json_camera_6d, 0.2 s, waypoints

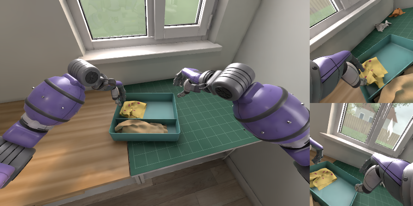R 96 -58 487, -31 44 84, -15 -90 41, 39, tips 15 20 124, 21 74 126, 4 74 125, -13 74 122. L -161 -8 563, 12 78 62, -18 63 -76, 20, tips 15 -29 124, 21 -64 125, 4 -65 125, -13 -64 122. Base. Head 2 45. Camera 515, 0 -71 -71
{"right": {"position": [0.096, -0.058, 0.487], "rotation": [-0.938, 0.002, -0.348, -0.155, -0.898, 0.413], "gripper": 0.039, "thumb": [0.015, 0.020, 0.124], "index": [0.021, 0.074, 0.126], "middle": [0.004, 0.074, 0.125], "ring": [-0.013, 0.074, 0.122]}, "left": {"position": [-0.161, -0.008, 0.563], "rotation": [0.975, 0.023, -0.219, -0.184, 0.629, -0.755], "gripper": 0.020, "thumb": [0.015, -0.029, 0.124], "index": [0.021, -0.064, 0.125], "middle": [0.004, -0.065, 0.125], "ring": [-0.013, -0.064, 0.122]}, "base": [0.000, 0.000, 0.000], "head": [0.036, 0.784]}

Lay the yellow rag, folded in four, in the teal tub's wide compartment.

{"right": {"position": [0.096, -0.058, 0.487], "rotation": [-0.938, -0.004, -0.348, -0.151, -0.897, 0.416], "gripper": 0.040, "thumb": [0.015, 0.020, 0.124], "index": [0.021, 0.074, 0.125], "middle": [0.004, 0.074, 0.125], "ring": [-0.013, 0.074, 0.122]}, "left": {"position": [-0.160, -0.003, 0.573], "rotation": [0.976, 0.028, -0.215, -0.184, 0.629, -0.755], "gripper": 0.040, "thumb": [0.015, -0.017, 0.124], "index": [0.021, -0.076, 0.125], "middle": [0.004, -0.076, 0.125], "ring": [-0.012, -0.075, 0.122]}, "base": [-0.001, 0.000, 0.000], "head": [0.034, 0.784]}
